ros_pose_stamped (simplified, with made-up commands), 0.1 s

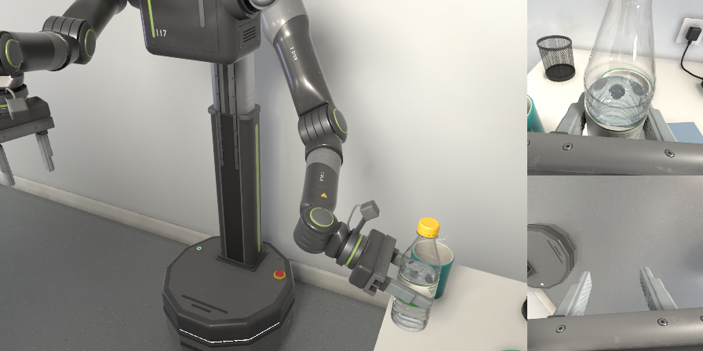R 676 27 287, 0 0 -100, 94 -34 0, 57. L 501 708 129, -3 95 -31, 100 3 1, 56. Camera 1107 703 673, -77 -38 -51, -43 90 -1
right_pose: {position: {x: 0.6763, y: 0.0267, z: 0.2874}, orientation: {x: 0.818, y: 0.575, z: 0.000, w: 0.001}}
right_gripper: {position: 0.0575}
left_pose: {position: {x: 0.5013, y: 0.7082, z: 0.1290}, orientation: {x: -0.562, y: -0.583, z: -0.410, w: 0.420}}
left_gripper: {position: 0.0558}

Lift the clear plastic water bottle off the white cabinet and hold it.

right_pose: {position: {x: 0.6761, y: 0.0262, z: 0.2875}, orientation: {x: 0.818, y: 0.575, z: 0.000, w: 0.001}}
left_pose: {position: {x: 0.5133, y: 0.6707, z: 0.1283}, orientation: {x: -0.597, y: -0.547, z: -0.435, w: 0.394}}
left_gripper: {position: 0.0515}
